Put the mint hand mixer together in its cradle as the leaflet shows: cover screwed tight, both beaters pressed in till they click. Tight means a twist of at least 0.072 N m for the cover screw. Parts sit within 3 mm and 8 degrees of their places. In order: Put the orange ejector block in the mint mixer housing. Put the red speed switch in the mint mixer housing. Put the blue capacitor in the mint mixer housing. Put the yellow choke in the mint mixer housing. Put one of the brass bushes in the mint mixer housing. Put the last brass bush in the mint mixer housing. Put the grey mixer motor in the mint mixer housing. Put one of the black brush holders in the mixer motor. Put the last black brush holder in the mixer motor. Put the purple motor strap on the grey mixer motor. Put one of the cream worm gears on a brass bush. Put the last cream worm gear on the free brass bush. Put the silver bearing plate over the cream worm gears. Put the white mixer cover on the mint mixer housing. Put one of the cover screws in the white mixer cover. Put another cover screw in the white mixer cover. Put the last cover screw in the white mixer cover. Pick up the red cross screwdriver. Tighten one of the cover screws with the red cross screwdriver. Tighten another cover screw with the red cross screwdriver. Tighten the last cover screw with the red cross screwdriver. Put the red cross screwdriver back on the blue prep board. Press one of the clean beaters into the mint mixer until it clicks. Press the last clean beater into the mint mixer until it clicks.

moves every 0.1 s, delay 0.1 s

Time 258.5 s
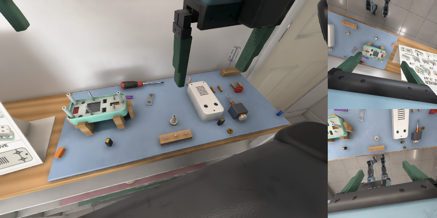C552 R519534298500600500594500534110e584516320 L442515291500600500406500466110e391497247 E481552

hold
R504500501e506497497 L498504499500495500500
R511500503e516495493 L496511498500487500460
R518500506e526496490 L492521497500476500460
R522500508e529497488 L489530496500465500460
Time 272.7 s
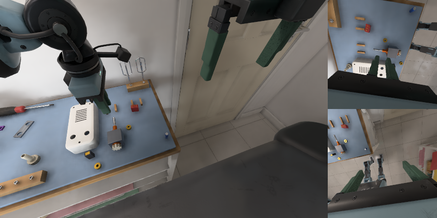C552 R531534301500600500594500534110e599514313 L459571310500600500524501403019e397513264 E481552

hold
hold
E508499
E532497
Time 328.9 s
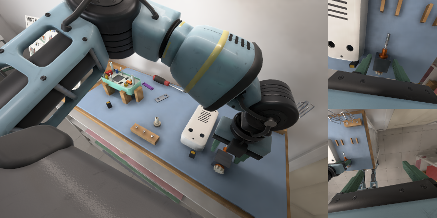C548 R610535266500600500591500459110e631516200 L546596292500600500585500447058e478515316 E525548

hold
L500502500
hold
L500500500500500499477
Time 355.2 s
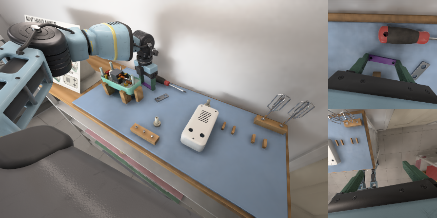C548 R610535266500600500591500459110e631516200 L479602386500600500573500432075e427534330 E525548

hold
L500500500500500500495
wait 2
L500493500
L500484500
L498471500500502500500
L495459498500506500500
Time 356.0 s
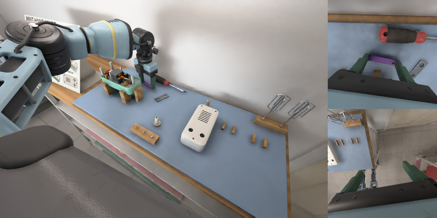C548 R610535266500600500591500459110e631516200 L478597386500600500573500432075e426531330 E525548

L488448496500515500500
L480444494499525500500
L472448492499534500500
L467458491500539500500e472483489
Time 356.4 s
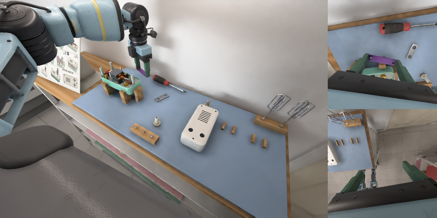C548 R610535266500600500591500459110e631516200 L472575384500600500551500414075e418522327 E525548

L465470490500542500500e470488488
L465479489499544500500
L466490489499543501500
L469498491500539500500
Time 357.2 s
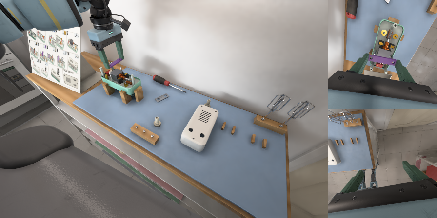C548 R610535266500600500591500459110e631516200 L447567377501600501450501413075e396524318 E525548

L500509500
L500503500
hold
hold
L500501500
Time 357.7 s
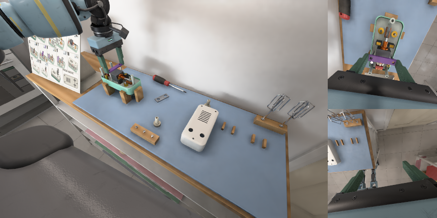C548 R610535266500600500591500459110e631516200 L447571377500600501448501414075e396525318 E525548

L500503499
L500505499
L500505500
L500505500
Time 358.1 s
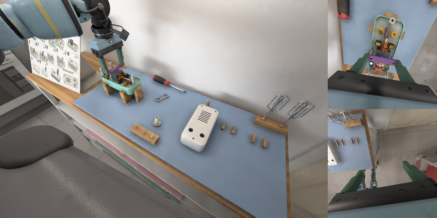C548 R610535266500600500591500459110e631516200 L447572376500600501448501414075e396526318 E525548

L500505500
L500505500
L500505500
L500504500
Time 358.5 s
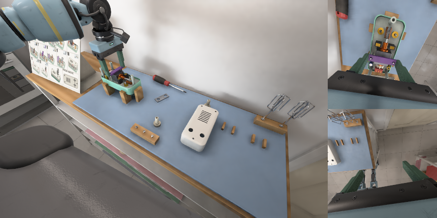C548 R610535266500600500591500459110e631516200 L447575376500600501448501414075e395526318 E525548

hold
hold
L500500500500500500514
L500500500500500500505
hold
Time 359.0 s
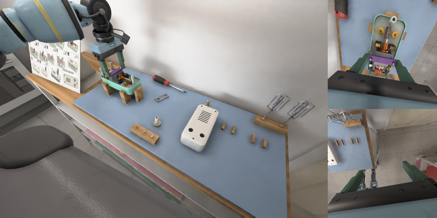C548 R610535266500600500591500459110e631516200 L447575376500600501448501414081e395527319 E525548

hold
L500499500
L500495500e501494499
L501489500
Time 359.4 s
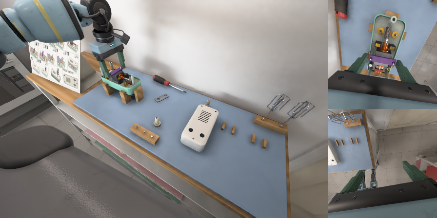C548 R610535266500600500591500459110e631516200 L447575376500600501448501414080e396526318 E525548

L506482499500502500500
L514479497500504500460
L529481492500508500460
L542485488500513500460
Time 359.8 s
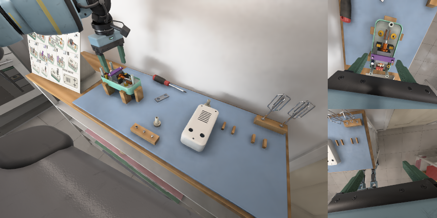C548 R610535266500600500591500459110e631516200 L451567375501600501445501417070e400522319 E525548

L555491485500517501464
L563496484500519500500e539490513
L566501483499519500500e544491512
L566503482500519500500e546496511
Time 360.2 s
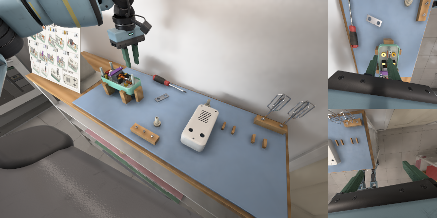C548 R610535266500600500591500459110e631516200 L476564369500600501425501434027e416518325 E525548

L566508482500520500500e548500509
L565509483500520499500e549500506
L564511483500520499500e553502504
L565513482500519500500
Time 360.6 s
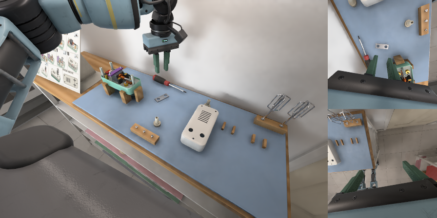C548 R610535266500600500591500459110e631516200 L504567361500600500409500459027e438518328 E525548

L564516482500519500500
L562519483500519499500
L558521485500517499500
L551524487501515500500
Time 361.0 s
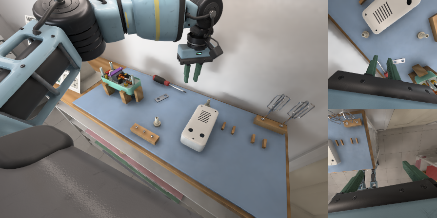C548 R610535266500600500591500459110e631516200 L532574354500600499401500486027e463524325 E525548

L538526490501512500500
L525526494501508499500
L512523498500504499500
L503518500
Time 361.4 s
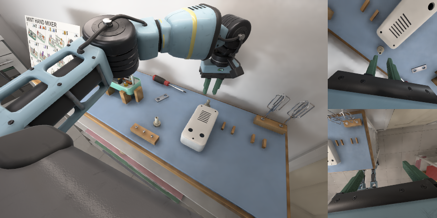C548 R610535266500600500591500459110e631516200 L547585350500600500400500502027e475531322 E525548

L500510500
L500503500
hold
hold
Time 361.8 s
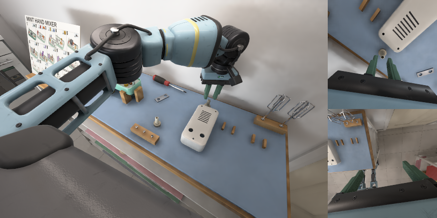C548 R610535266500600500591500459110e631516200 L547589350500600500400500502027e475532322 E525548

L500505499
L500510498
L500513498
L500513499
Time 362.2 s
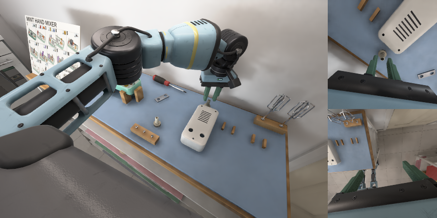C548 R610535266500600500591500459110e631516200 L547593349500600500400500502027e475534322 E525548

L500511500
L500509500
hold
L500502500
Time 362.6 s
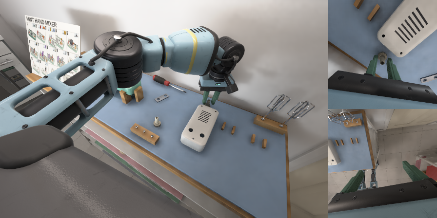C548 R610535266500600500591500459110e631516200 L547596349500600500400500502027e475536322 E525548

hold
L500500500500500500483
hold
hold
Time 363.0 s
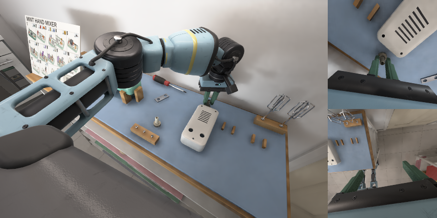C548 R610535266500600500591500459110e631516200 L547596349500600500400500502012e475536323 E525548

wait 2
L500500500500500500497
L500500500500500500497
L500500500500500500497
L500500500500500500497
L500497500500500500497
L499491500500500500497
L496481501500499500497
L491471502500499500497e491480502
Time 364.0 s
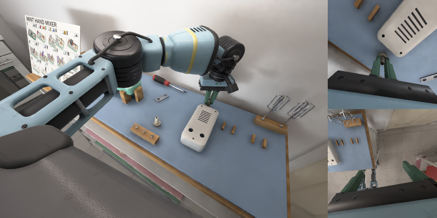C548 R610535266500600500591500459110e631516200 L547594349500600500400500502012e474534323 E525548

L482464503500498500497
L470461505500497500497
L459461507500497500497
L451464508500496500497
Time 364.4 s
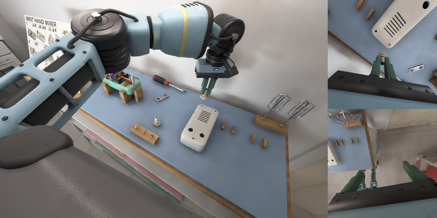C548 R610535266500600500591501459110e631516200 L537578351500600500400500498012e461523326 E525548

L446470509500495500497
L443474509499495501497
L442478509499495501497
L440482510499495500505e446491497
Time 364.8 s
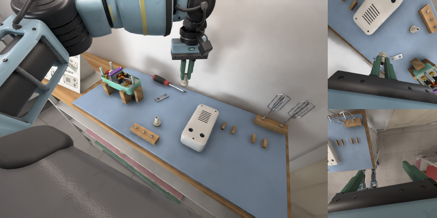C548 R610535266500600500591501459110e631516200 L513565355500600500400500492012e438517328 E525548

L438485511500495500500
L438488510500495500500
L439493509499495501500
L440498510499494501500
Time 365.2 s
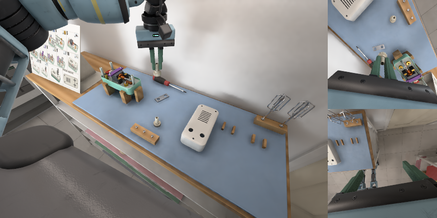C548 R610535266500600500591500459110e631516200 L486559359501600501401501484012e415517324 E525548

L445503509500495500500e459508488
L453508507500496500500e466507488
L464514506500497501500
L477519504500498501500
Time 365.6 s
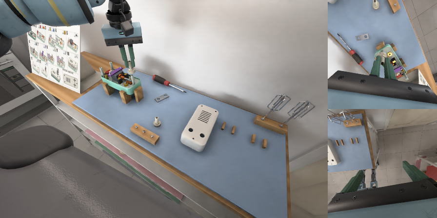C548 R610535266500600500591500459110e631516200 L464561362501600500403501477012e400521319 E525548

L487521502500499500500
L495519501
L499512501
hold
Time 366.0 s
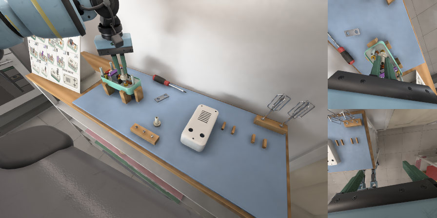C548 R610535266500600500591500459110e631516200 L459569363501600500403501476012e396525318 E525548

L500501499
hold
L500500500
L500501500
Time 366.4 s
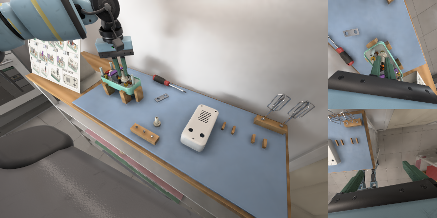C548 R610535266500600500591500459110e631516200 L459570363501600500403501476012e396525318 E525548

L500503500
L500505500
L500506500
L500505500
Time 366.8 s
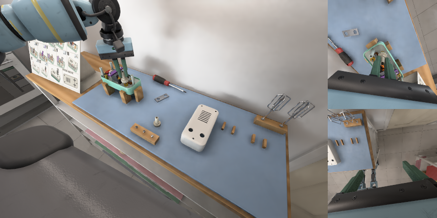C548 R610535266500600500591500459110e631516200 L459572363501600500403501476012e396526319 E525548

L500505500
L500506500
L499506500
L499504500
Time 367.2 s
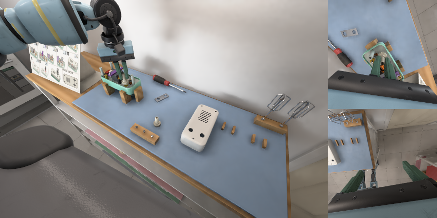C548 R610535266500600500591500459110e631516200 L459574363501600500403501476012e396527319 E525548

hold
hold
L500501500500500500514
L500501500500500500506
hold
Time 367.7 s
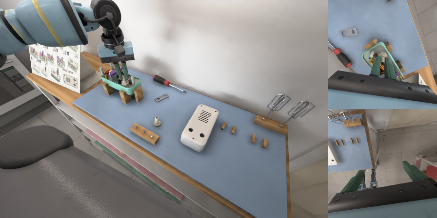C548 R610535266500600500591500459110e631516200 L459575363501600501403501476022e395527319 E525548

hold
L501496500
L501490500
L501483499
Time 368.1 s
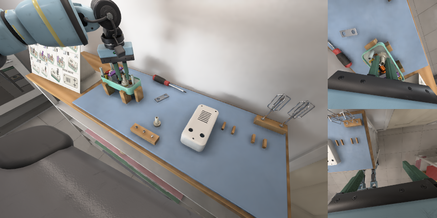C548 R610535266500600500591500459110e631516200 L459574363501600500403501476018e396526319 E525548

L502476498500501500500
L507476493500505500509e505489500
L515483484500510500500e506488500
L524493473500516501500
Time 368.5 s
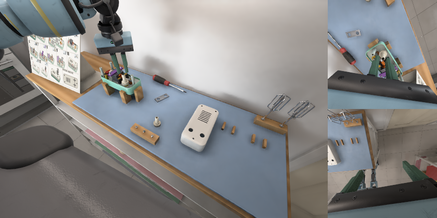C548 R610535266500600500591500459110e631516200 L461564361501600501402501481027e398522318 E525548

L534502463499522501500
L540511457499526500500
L542519454500528499500e520499509
L540525455500527500500e522500510
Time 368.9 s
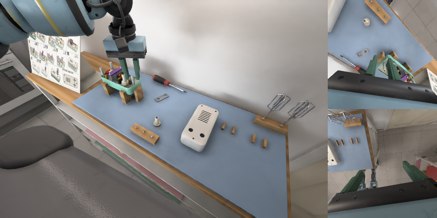C548 R610535266500600500591500459110e631516200 L476567344500600500401500515027e404521321 E525548

L537530458499525500500e528504512
L531534466499521500500
L521535477499514499500
L512531486499508499500
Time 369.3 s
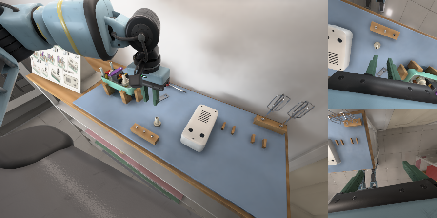C548 R610535266500600500591500459110e631516200 L491580329499600500412499548027e415525326 E525548

L504523494
L501514499500501500500
hold
hold
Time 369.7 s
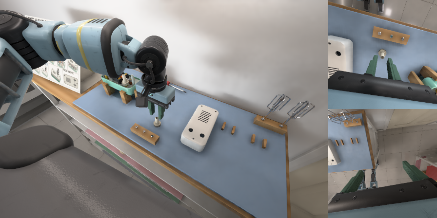C548 R610535266500600500591500459110e631516200 L493589326500600500415500552027e417528328 E525548

L500500500
hold
L500503500
L499508500
L499512500500500499500
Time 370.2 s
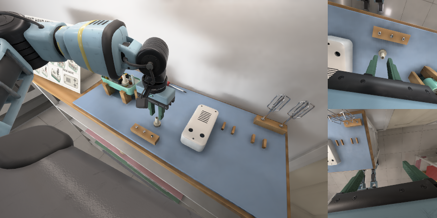C548 R610535266500600500591500459110e631516200 L493590326500600500414500552027e416529328 E525548

L500513500
L500512500e501501501
L500511500e502500500
L500507500e501501501
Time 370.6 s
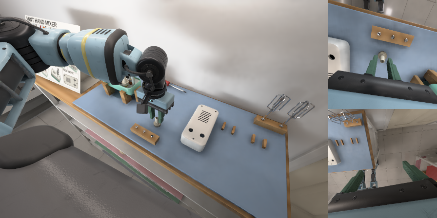C548 R610535266500600500591500459110e631516200 L493595326501600500414500552027e416530328 E525548

L500503500e500502500
hold
hold
hold
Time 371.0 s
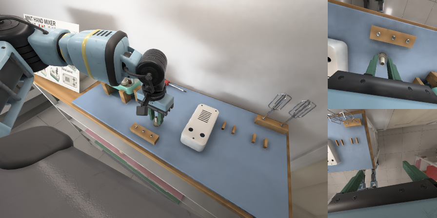C548 R610534265500600500591500459110e631516200 L493596326501600500415500552027e416529328 E525548

L500500500500500500482
hold
hold
hold
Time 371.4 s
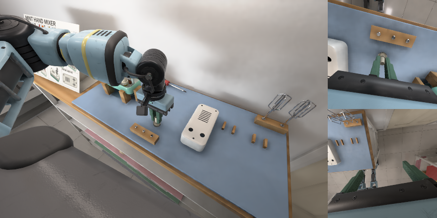C548 R610534266500600500591500459110e631516200 L493596326501600500415500552012e416529328 E525548

hold
L500500500500500500497
L500500500500500500497
L500500500500500500497
L500500500500500500505
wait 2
L500494500
L500487502500499500500
L497476506500497500500
L492468512500494501500
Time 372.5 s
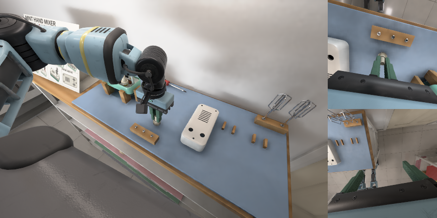C548 R610534266500600500591500459110e631516200 L493592326501600500414501551012e415527327 E525548

L486460522500489500500
L481457531500485500500e483484491
L477458538500482501500e485484491
L475462542500480501500e488487492
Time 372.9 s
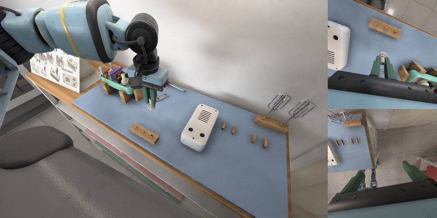C548 R610535266500600501591500459110e631516200 L486575337501600500406501535012e409522324 E525548

L473467544500478501500
L472470546501478501500
L473479545501478501500
L475487542501479500500
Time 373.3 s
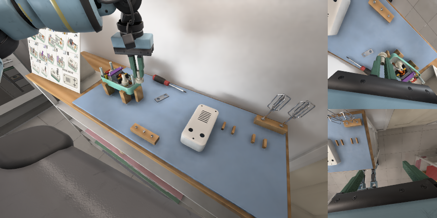C548 R610535266500600500591500459110e631516200 L474561356500600500400500503012e406519322 E525548

L478499535501483500500
L483509527501487501500
L489519518501491501500e500505502
L494524510500495500500e499506502
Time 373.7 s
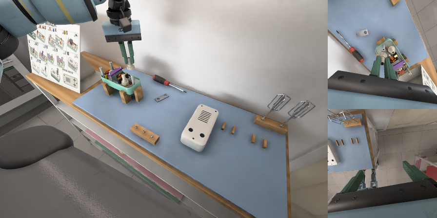C548 R610535266500600500591500459110e631516200 L465561370500600500402500479012e406521322 E525548

L497523505500498500500
L499517502
L500509500
hold
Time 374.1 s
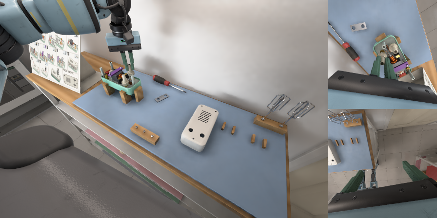C548 R610535266500600500591500459110e631516200 L464570372500600500403500476012e405524323 E525548

hold
hold
L500501499
L500503499
L500505499
